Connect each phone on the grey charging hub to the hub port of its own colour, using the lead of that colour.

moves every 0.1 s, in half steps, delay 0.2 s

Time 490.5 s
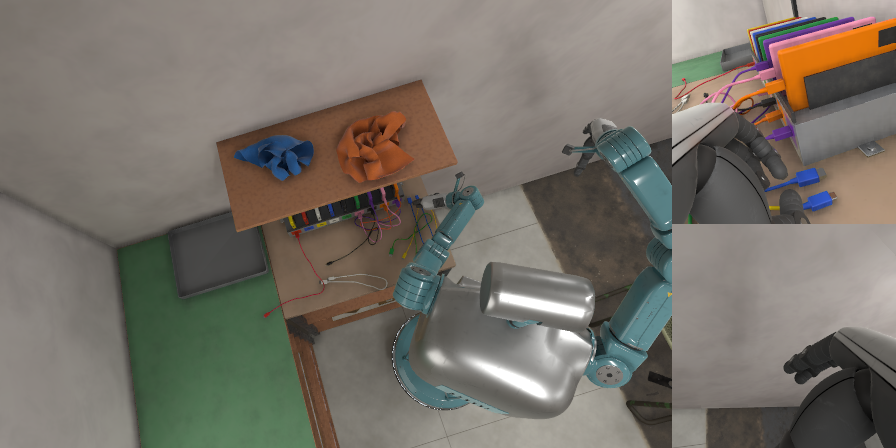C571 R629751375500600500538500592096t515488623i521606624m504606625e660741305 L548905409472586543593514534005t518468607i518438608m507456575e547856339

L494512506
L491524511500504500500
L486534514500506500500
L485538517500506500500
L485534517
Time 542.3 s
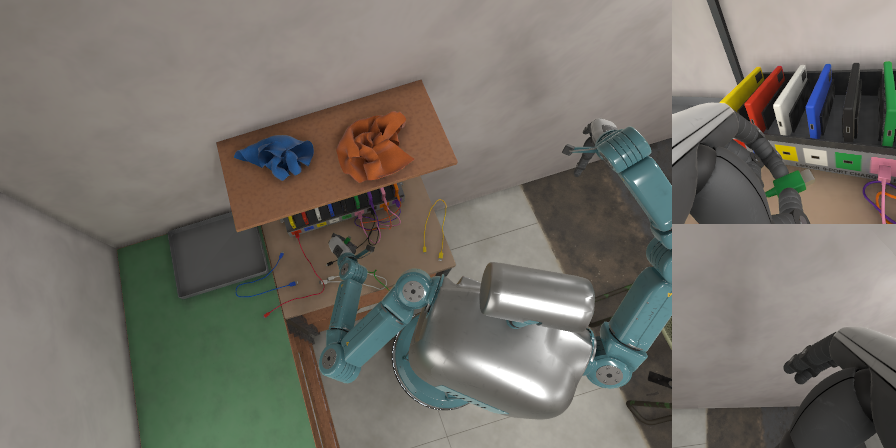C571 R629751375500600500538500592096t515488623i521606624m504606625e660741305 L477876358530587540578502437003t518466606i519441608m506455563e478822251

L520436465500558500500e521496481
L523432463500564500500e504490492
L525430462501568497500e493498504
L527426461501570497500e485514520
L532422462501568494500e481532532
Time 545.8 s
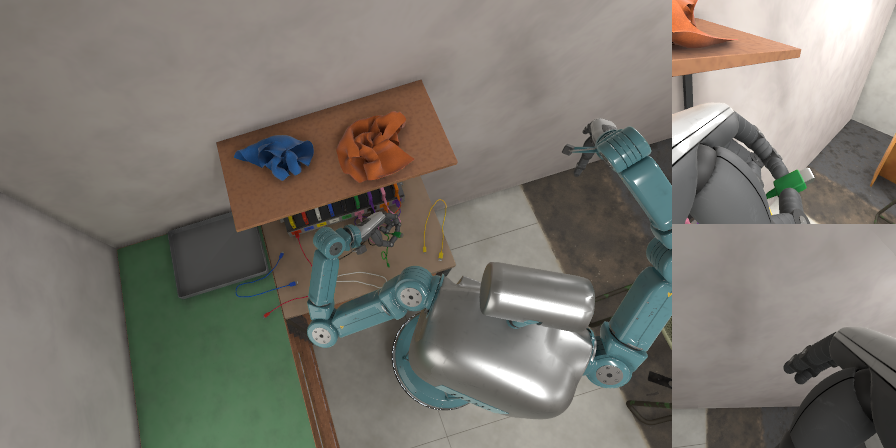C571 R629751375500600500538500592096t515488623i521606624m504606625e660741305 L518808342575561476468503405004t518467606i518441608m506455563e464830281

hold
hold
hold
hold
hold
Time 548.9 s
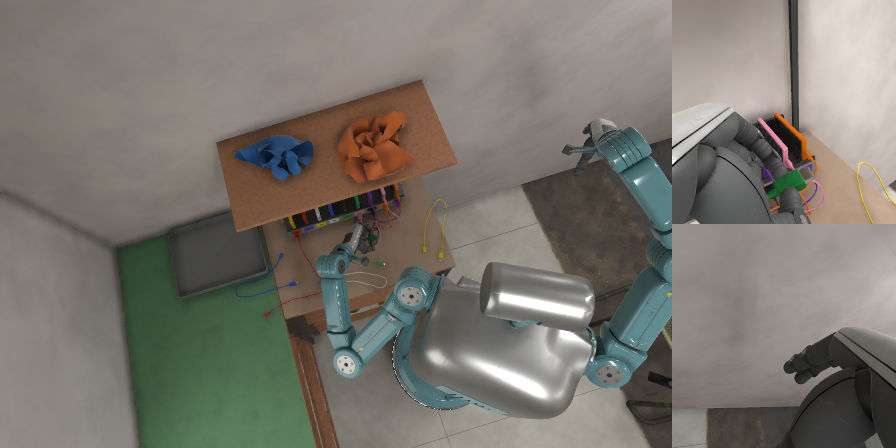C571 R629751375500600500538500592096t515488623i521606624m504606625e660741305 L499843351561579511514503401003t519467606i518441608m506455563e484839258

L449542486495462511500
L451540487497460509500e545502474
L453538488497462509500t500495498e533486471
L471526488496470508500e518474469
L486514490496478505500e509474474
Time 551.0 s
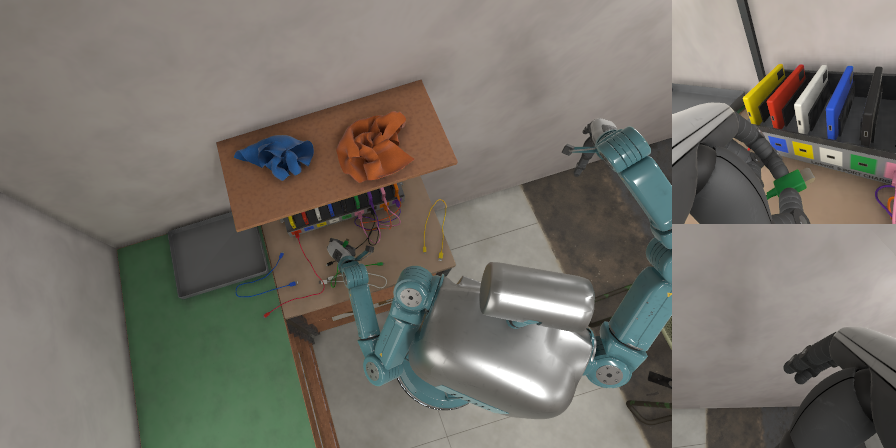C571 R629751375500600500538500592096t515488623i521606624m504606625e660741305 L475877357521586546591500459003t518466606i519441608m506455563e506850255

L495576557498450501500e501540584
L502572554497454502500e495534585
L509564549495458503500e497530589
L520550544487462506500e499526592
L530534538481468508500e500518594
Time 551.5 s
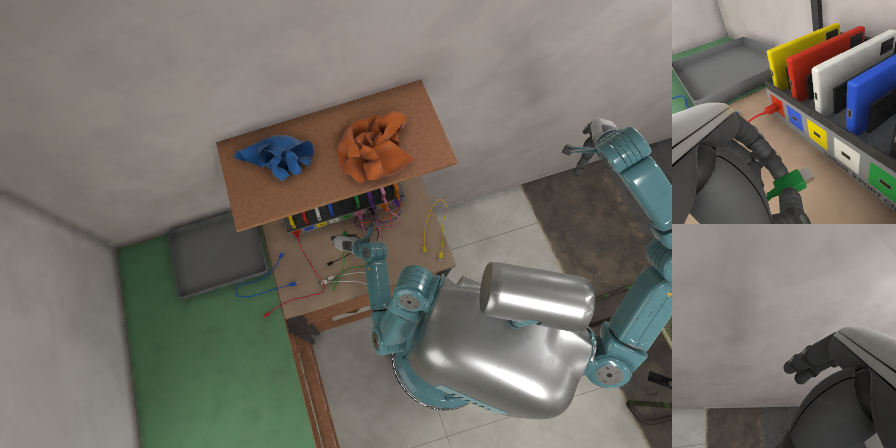C571 R629751375500600500538500592096t515488623i521606624m504606625e660741305 L474897371497587549600499507003t518466606i518441608m506455563e510863277

L524528539480480506500t501492496e489508587
L504532545488490503500t500495497i501505497e476500576
L491528544t500495498i501504498e480496557
L491516533
L495506518499500498500i501505498
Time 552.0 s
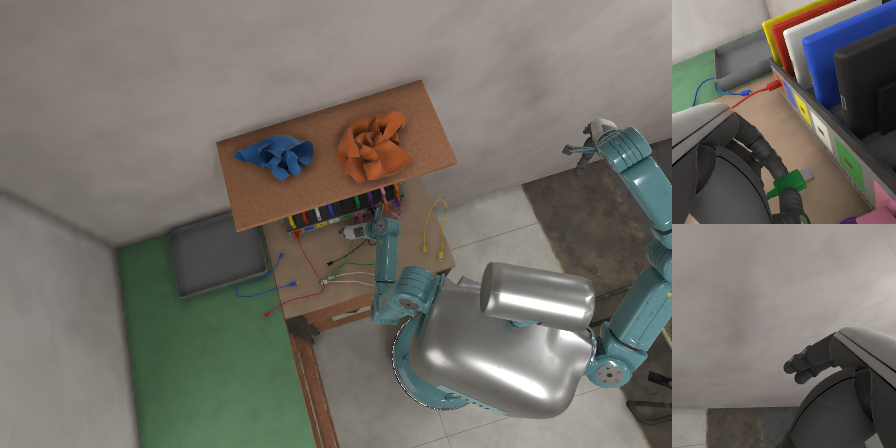C571 R629751375500600500538500592096t515488623i521606624m504606625e660741305 L478907382482592535595508530003t518466606i518441608m506455563e508867300

Lt500496498i500504498
hold
hold
hold
hold
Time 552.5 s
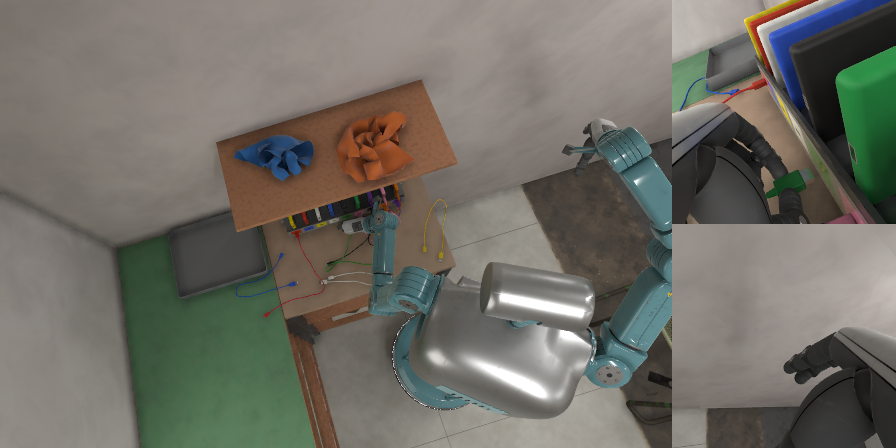C571 R629751375500600500538500592096t515488623i521606624m504606625e660741305 L477909387482592534595507530004t518467606i518441608m506455563e507866305

hold
hold
hold
hold
hold
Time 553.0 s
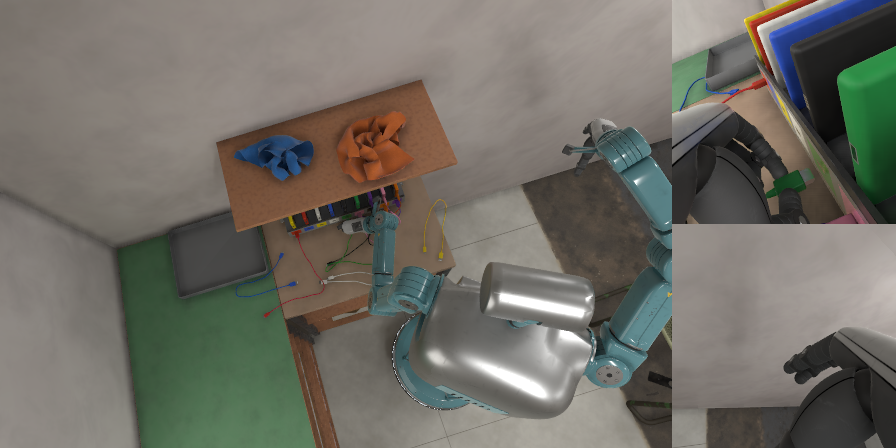C571 R629751375500600500538500592096t515488623i521606624m504606625e660741305 L477909387482592534595507530004t518467606i518441608m506455563e507866305

L498498504503500501500
L497498507504500502500
L496498508504500502500
L497500507
L497500507
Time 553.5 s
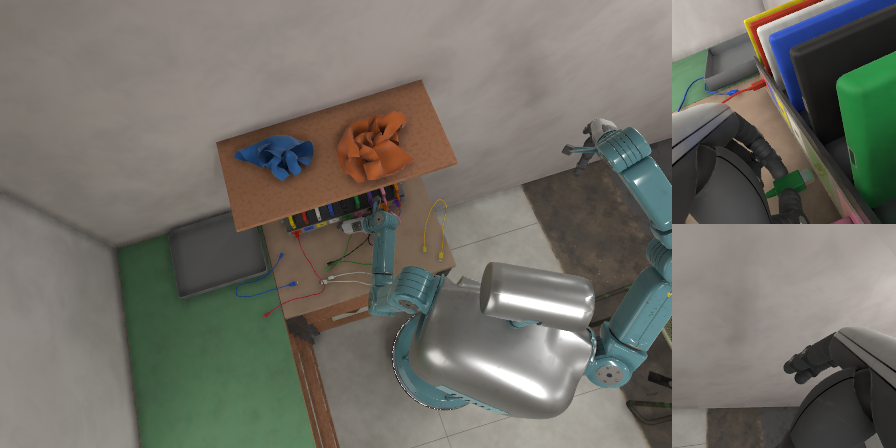C571 R629751375500600500538500592096t515488623i521606624m504606625e660741305 L477909387482592536595507530004t518467606i518441608m506455563e507866305

L497498507
L497498507
L497500507
L499500506
Lt502495498
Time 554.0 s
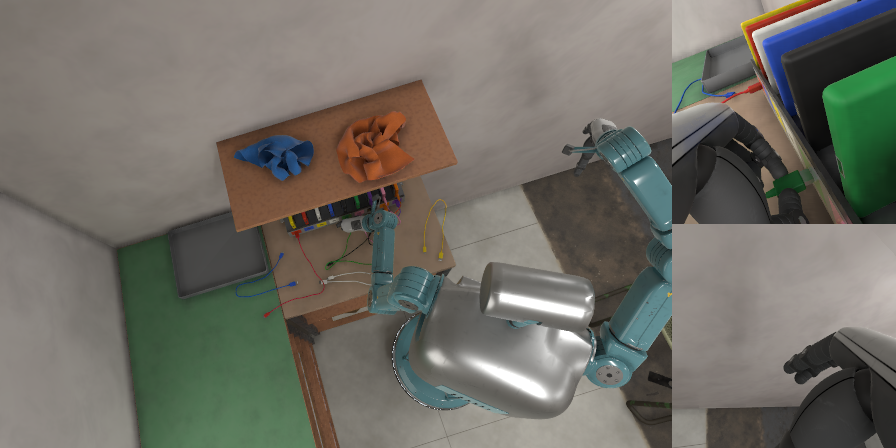C571 R629751375500600500538500592096t515488623i521606624m504606625e660741305 L476909389481591536595507530004t517467606i518441608m506455563e507866306

Li501505498
Lt502494497i501506497
Lt502493497i501507497
Lt502492496i502508496
Lt502487493i502513493
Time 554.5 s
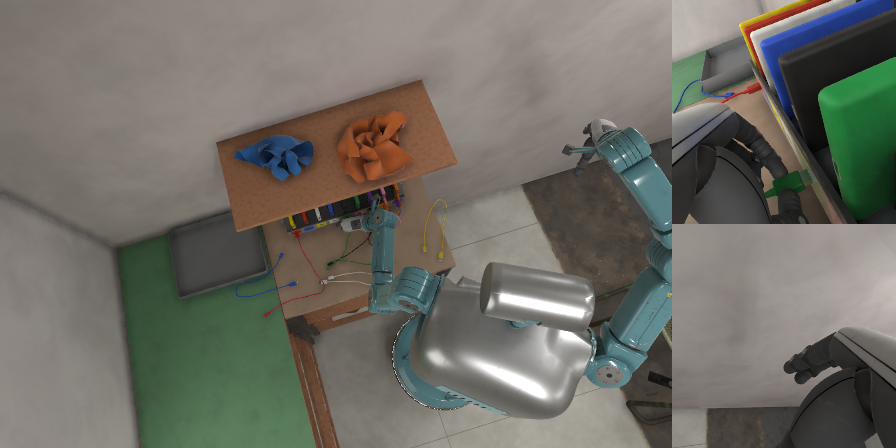C571 R629751375500600500538500592096t515488623i521606624m504606625e660741305 L476909389481591536595507530003t517466606i518440608m506455563e507866306

L499500506t503482490i504516490
L500498507501500502500i504517490
L499498510501498502500
L499498510503492498500
L501498512503488493500
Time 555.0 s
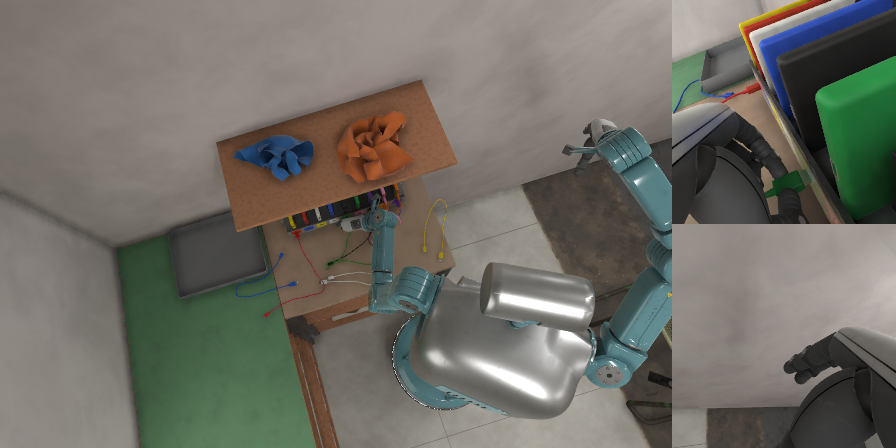C571 R629751375500600500538500592096t515488623i521606624m504606625e660741305 L476909389481591536595508530003t517466606i518440608m506455563e507866306

L498498508502496499500
L496498508498514511500
L497498507498516511500
L498498508501502502500
L498498508502494496500
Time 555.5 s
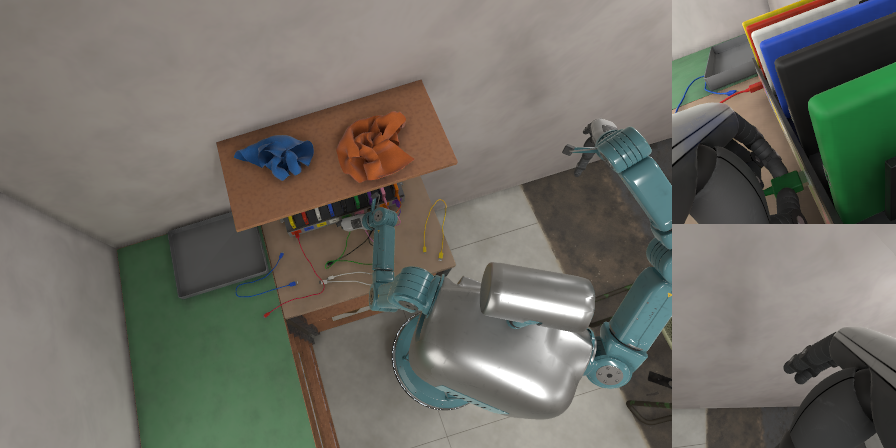C571 R629751375500600500538500592096t515488623i521606624m504606625e660741305 L476909390479591536595510529003t517466606i518440609m506455563e507866307

L498498508502494496500
hold
hold
L499498506t503488494i503513493
L499498503t501496498i501504498
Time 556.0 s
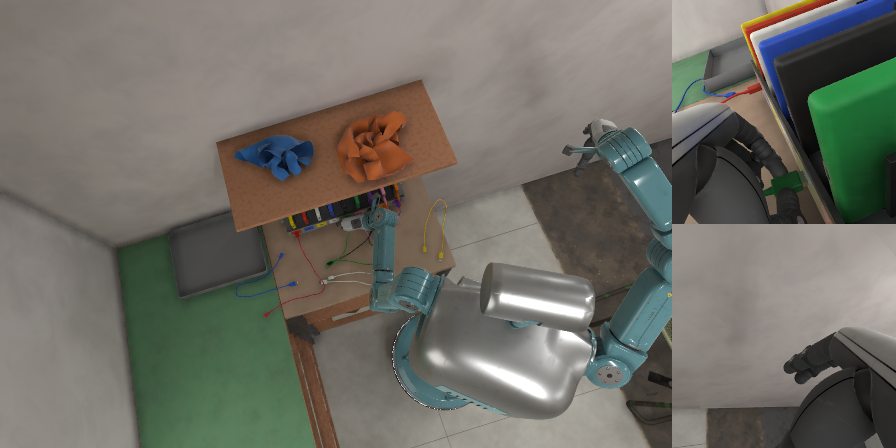C571 R629751375500600500538500592096t515488623i521606624m504606625e660741305 L476909390480591537594508532003t517466606i518440609m506455563e508866308

L499500503t500501500i500499500
L501500502t499502500
L503502493502502499500t500503501i499498500
L504504488503502498500t500503502i499498500
L505506482504502495500t500503501
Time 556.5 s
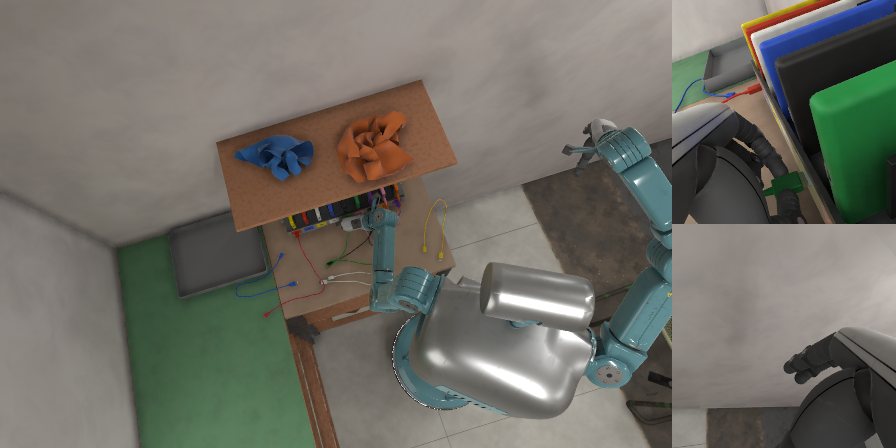C571 R629751375500600500538500592096t515488623i521606624m504606625e660741305 L476909390480591537594508532004t516467606i518439609m506455563e508866307

L507504481507502496500t500501499
L505504479505502497500t500500499i500498500m500501502e485498471
L503502483505502497500t501497500i500504499m500501511e480494477
L502502492t501495500i501506499e487496487
hold
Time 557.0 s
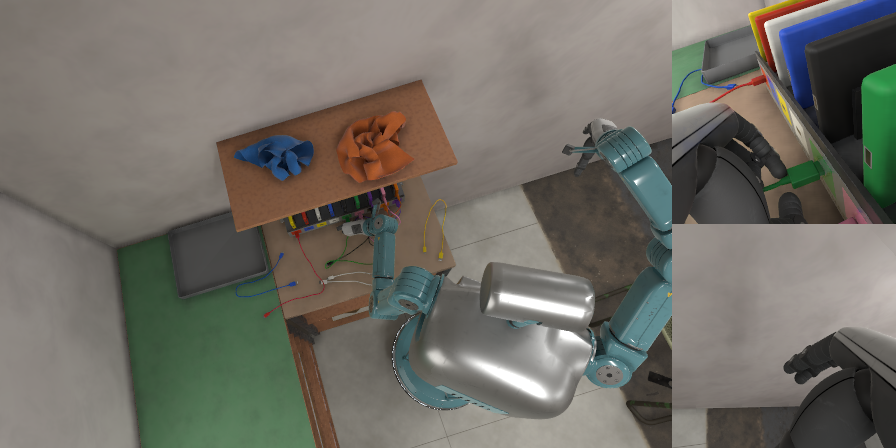C571 R629751375500600500538500592096t515488623i521606624m504606625e660741305 L477910386484589542595503530008t516469606i518436609m506456564e506866300

L499502503i501505500
Li500505500
L499500503t500499500i500505500
L499498503t500498500i500505499
L498498508t500497500i501505499
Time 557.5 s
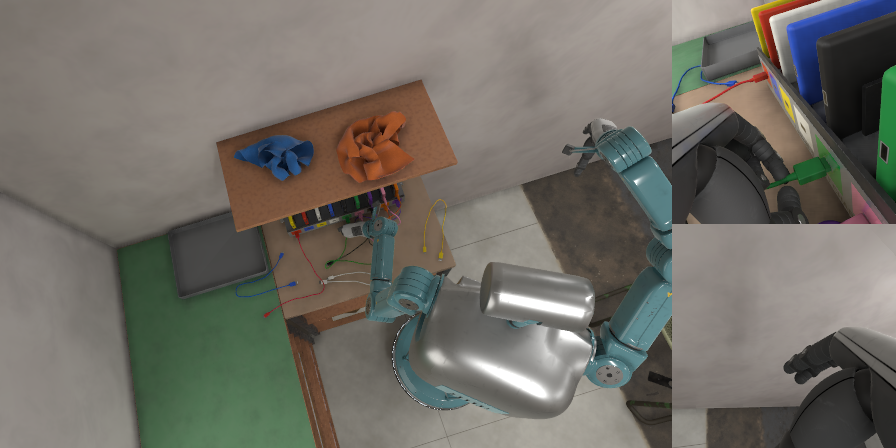C571 R629751375500600500538500592096t515488623i521606624m504606625e660741305 L477910385484589543595502530000t517464606i519444608m507456574e505866300

L498500511t500497500i500500499
L498498511t501500500i500501499
L497498514t501496498i501506497m500500499
L497498517500500500500t502492495i502510495m500500497
L496496519500498500500t502488493i503512493
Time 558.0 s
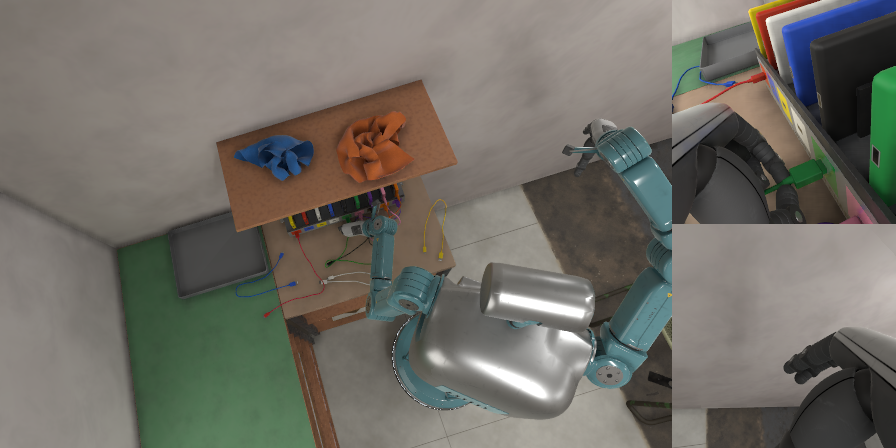C571 R629751375500600500538500592096t515488623i521606624m504606625e660741305 L477910386484589542595502530000t517463606i519447608m507456574e505866301

L497496521m500500497
L497494524503498501500t502489494m500500497
L496494527503498501500i502511494m500500497
L496494527m500500497
L496492529501498502500m500500497
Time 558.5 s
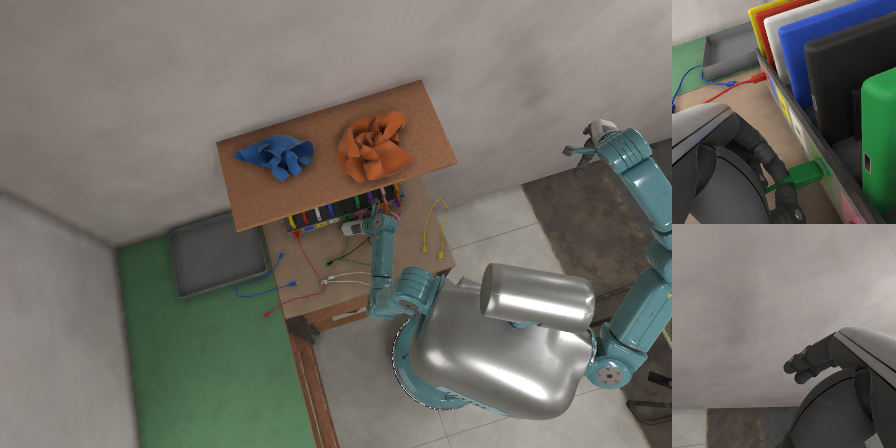C571 R629751375500600500538500592096t515488623i521606624m504606625e660741305 L476910387484590541595502532000t517461605i519448607m507456570e506866303

L495490532
L495490532503500501500m500500497
hold
Lm500500497
hold
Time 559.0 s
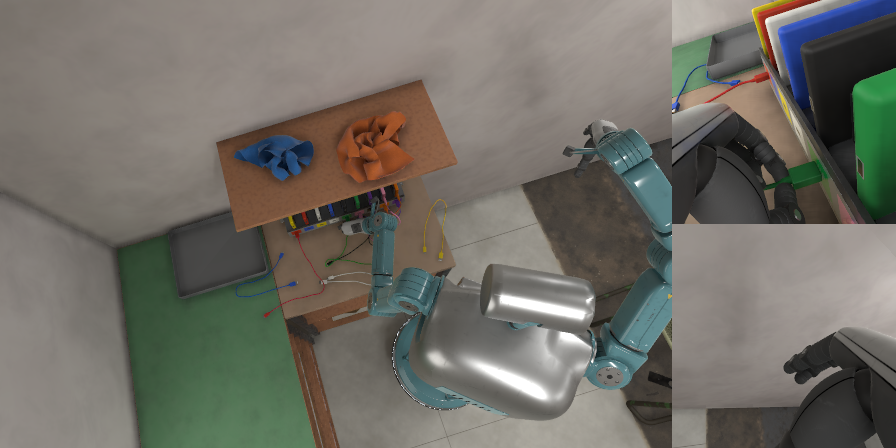C571 R629751374500600500538500592096t515488623i521606624m504606625e660741305 L476910387482590541593503535000t517461605i519448607m507456565e507866305

hold
L497492524502508499500t502492496i502509495m500499500
L500494514502514499500t501499499i500501498m500500505
L501496504t501506502i499492501m500501506
L502496499t501509501i499489501m500501506
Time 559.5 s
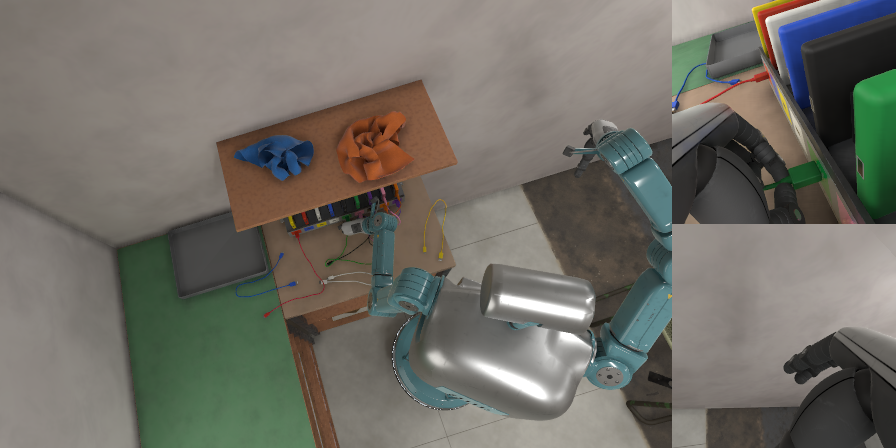C571 R629751374500600500538500592096t515488623i521606624m504606625e660741305 L476910388483589541594502534000t517461605i519448607m507456563e506866304

L503490493t500510501i498488501
L503486486498502501500t500506500i499491500m499500502
L506478477498504501500t500502500i499497500m499500505
L509472467500510500500i500501500
L515476454502528499500e465482427
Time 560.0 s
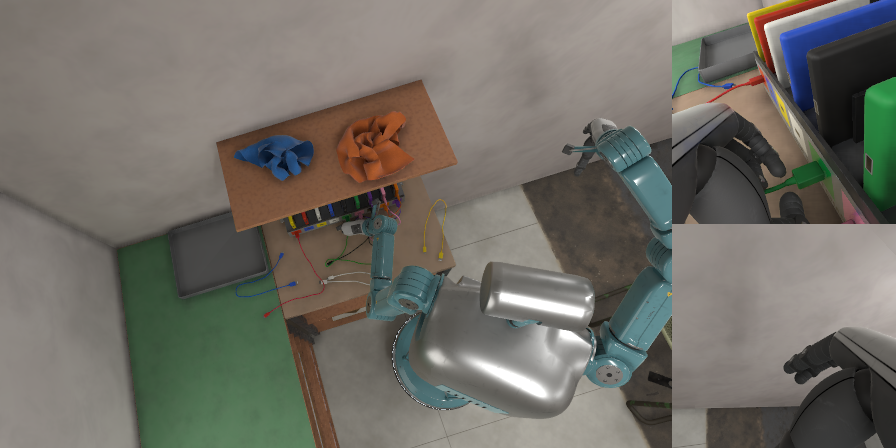C571 R629751375500600500538500592096t515488623i521606624m504606625e660741305 L477908386485589543596502529010t517471606i517434607m506456570e505866299

L518484444502546499500t500498500i500502500e448464400
L519488446502558499500t500499500e437448395
L522492454502562499500t501495498i501505498m500500499e434436405
L522494461502564499500t500499500i500501500m500500501e428426421
L522494464502564499500t500496498i501505498m500500499e425416435
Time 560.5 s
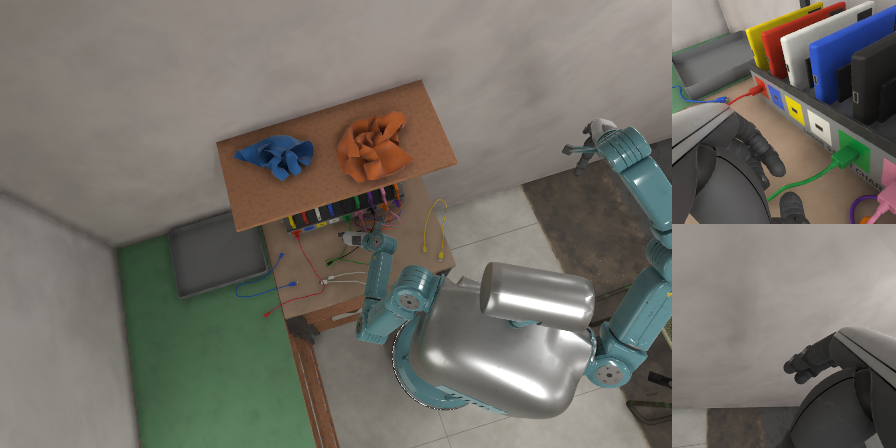C571 R629751375500600500538500592096t515488623i521606624m504606625e660741305 L482903373501589546600502495008t518469606i518435608m506457574e492856276

L522494464501564497500t500501501i500501501m500500501e424408452
L522494464501566497500t500499500i500502499m500499500e427404467
L522496464502566496500t501496499i501505498m500500497e428402483
L521496467502564496500t500501501i500500501m500500501
L517496472501554497500
